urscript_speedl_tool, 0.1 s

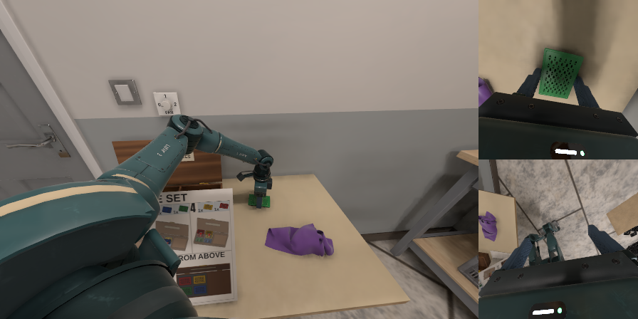R 502 132 -115, 0 100 0, 50 0 -87, 110. L 89 532 496, 1 100 0, 15 0 99, 64. Base. Head 40 33. Camera 547, 0 55 84, 100 0 0

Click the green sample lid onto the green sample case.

speedl(in_tool([0.000, 0.000, 0.000, 0.00, 0.00, 0.00]), a=5) # right
rq_move(0) # right
speedl(in_tool([-0.001, 0.000, -0.088, 0.00, 0.00, 0.00]), a=5) # left
rq_move(125) # left
set_base([0.000, 0.000, 0.00])
set_head([0.00, 0.00])
